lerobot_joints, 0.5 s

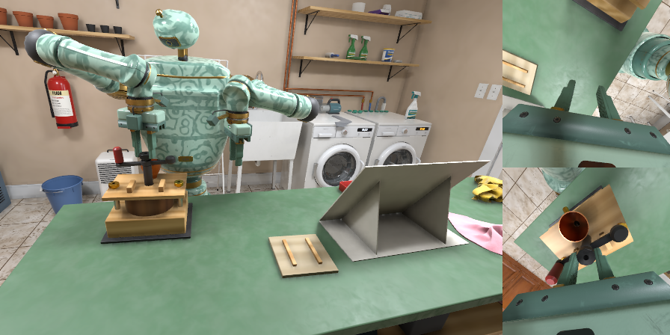R joints 122 23 -109 97 -97 95 -121, 476 -84 232, 0 -1 -100, 33 94 -1, 31. L joints 89 43 -73 117 135 -129 -138, 430 177 195, 0 0 -100, -97 -24 0, 40. Torso joints 312. Base. Camera 1195 81 493, -90 18 -39, 17 98 6
{"right_j1.pos": 122.4, "right_j2.pos": 22.8, "right_j3.pos": -109.0, "right_j4.pos": 97.1, "right_j5.pos": -97.2, "right_j6.pos": 95.0, "right_j7.pos": -120.7, "right_grip.pos": 28, "left_j1.pos": 89.1, "left_j2.pos": 43.3, "left_j3.pos": -73.0, "left_j4.pos": 116.6, "left_j5.pos": 134.8, "left_j6.pos": -128.7, "left_j7.pos": -137.7, "left_grip.pos": 37, "t1.pos": 312.2, "forward.pos": 0.0, "left.pos": 0.0, "turn_left.pos": 0.0}

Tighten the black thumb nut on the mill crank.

{"right_j1.pos": 120.5, "right_j2.pos": 23.2, "right_j3.pos": -106.7, "right_j4.pos": 97.3, "right_j5.pos": -100.0, "right_j6.pos": 97.3, "right_j7.pos": -57.1, "right_grip.pos": 1, "left_j1.pos": 89.1, "left_j2.pos": 43.3, "left_j3.pos": -73.0, "left_j4.pos": 116.6, "left_j5.pos": 134.8, "left_j6.pos": -128.7, "left_j7.pos": -137.8, "left_grip.pos": 37, "t1.pos": 312.0, "forward.pos": 0.0, "left.pos": 0.0, "turn_left.pos": 0.0}
